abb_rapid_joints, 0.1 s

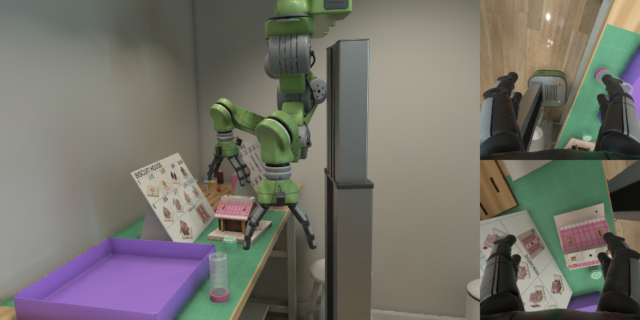R joints -32 -51 72 91 103 161 -10, 295 -88 182, -3 -12 -99, -84 53 -4, 126, tips 18 -76 145, 18 75 145, -18 73 146, -18 -77 145. L joints 80 -43 72 79 127 139 -133, 131 493 157, 0 0 -100, 100 1 0, 126, tips 18 74 147, 18 -74 147, -18 -74 147, -18 74 147. Torso joints 812. Base. Camera 160 1396 496, 6 -99 -16, -100 -5 -3
T_ROB_R: MoveAbsJ [-31.8,-50.6,72.3,90.8,102.8,161.4,-9.9], vmax, fine, tool0;
T_ROB_R: g_MoveTo 126.1;
T_ROB_R: Set_thumb [18.3,-76.4,145.3];
T_ROB_R: Set_index [18.4,75.4,145.3];
T_ROB_R: Set_middle [-18.4,73.2,145.7];
T_ROB_R: Set_ring [-18.4,-77.1,144.9];
T_ROB_L: MoveAbsJ [80.3,-43.0,72.4,78.9,126.8,139.2,-133.1], vmax, fine, tool0;
T_ROB_L: g_MoveTo 126.1;
T_ROB_L: Set_thumb [18.4,74.0,146.6];
T_ROB_L: Set_index [18.4,-74.1,146.5];
T_ROB_L: Set_middle [-18.4,-74.1,146.5];
T_ROB_L: Set_ring [-18.4,74.1,146.5];
Set_torso [812.1];
Set_base [0.0,0.0,0.0];

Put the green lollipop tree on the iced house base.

T_ROB_R: MoveAbsJ [-23.5,-49.0,76.9,83.5,98.3,160.6,-12.6], vmax, fine, tool0;
T_ROB_R: g_MoveTo 119.5;
T_ROB_R: Set_thumb [18.3,-69.2,146.8];
T_ROB_R: Set_index [18.4,64.8,146.7];
T_ROB_R: Set_middle [-18.4,62.7,146.7];
T_ROB_R: Set_ring [-18.4,-66.0,146.7];
Set_base [0.1,-0.1,0.0];
